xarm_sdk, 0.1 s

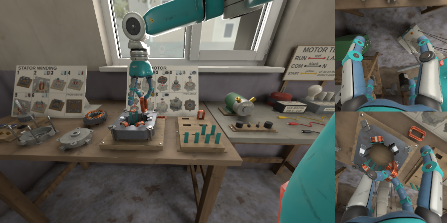R 521 -265 150, 0 0 -100, -88 -47 0, 6, tips 0 -11 122, 77 0 121, 0 9 122, -81 0 120. L 465 168 419, 0 0 -100, 0 -100 0, 126, tips 0 73 123, 73 0 123, 0 -73 123, -73 0 123. Head -41 26. Camera 146 -61 290, 67 -59 -44, -66 -75 0
right.set_servo_cartesian([521.4, -265.4, 150.4, 180.0, 0.0, -61.7])
right.set_gripper_position(42)
right.move_thumb(0.0, -11.1, 122.1)
right.move_index(77.5, 0.0, 120.7)
right.move_middle(0.0, 8.6, 122.2)
right.move_ring(-80.8, 0.0, 119.8)
left.set_servo_cartesian([464.7, 168.1, 419.0, 180.0, 0.1, 0.0])
left.set_gripper_position(850)
left.move_thumb(0.0, 72.7, 123.1)
left.move_index(72.8, 0.0, 123.1)
left.move_middle(0.0, -72.8, 123.1)
left.move_ring(-72.8, 0.0, 123.1)
head.move(-41.3, 26.3)

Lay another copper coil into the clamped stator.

right.set_servo_cartesian([551.9, -222.0, 137.0, 179.9, -0.1, -48.7])
right.set_gripper_position(0)
right.move_thumb(0.0, 13.1, 104.1)
right.move_index(75.1, 0.0, 121.7)
right.move_middle(0.0, -24.4, 93.2)
right.move_ring(-79.7, 0.0, 119.8)
left.set_servo_cartesian([464.1, 168.1, 419.2, 180.0, 0.1, 0.1])
